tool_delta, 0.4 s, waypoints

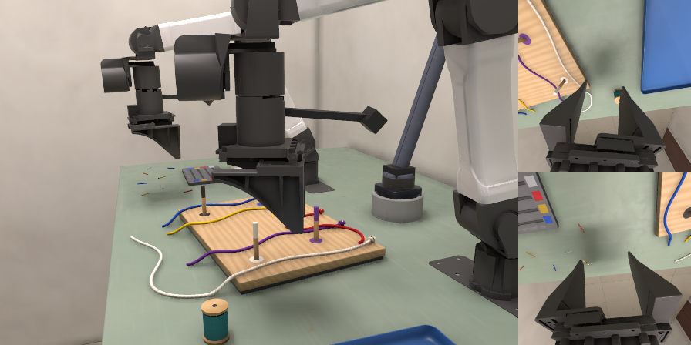R -201 195 986, 2 100 -2, 35 -2 -94, 75. L 43 183 499, 0 100 -1, -13 -1 -99, 57. Camera 1112, -1 25 97, 100 3 0

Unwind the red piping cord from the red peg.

L529435498499498569475
